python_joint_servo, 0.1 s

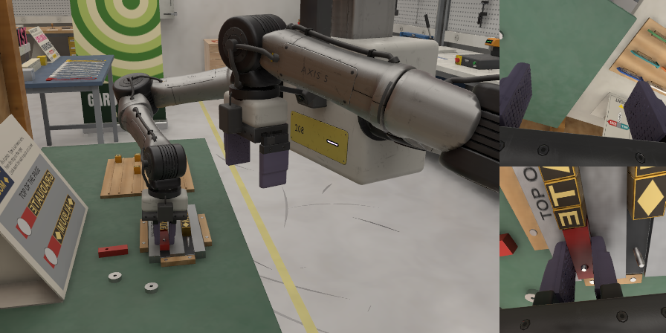R joints 82 34 -104 121 71 -79 17, 409 -108 37, 6 -2 -100, -95 29 -7, 20. L joints 106 59 -82 127 110 -102 71, 380 251 309, 0 0 -100, 0 100 0, 94. Torso joints 330. Base. Camera 706 846 551, -44 -83 -34, -88 47 0
right.servo_j([1.427, 0.598, -1.807, 2.109, 1.237, -1.387, 0.294])
right.gripper.move(0.020)
left.servo_j([1.853, 1.033, -1.430, 2.221, 1.924, -1.782, 1.237])
left.gripper.move(0.094)
torso.move(0.330)
base.move(0.000, 0.000, 0.000)

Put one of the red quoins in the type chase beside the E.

right.servo_j([1.418, 0.602, -1.796, 2.083, 1.287, -1.373, 0.255])
right.gripper.move(0.010)
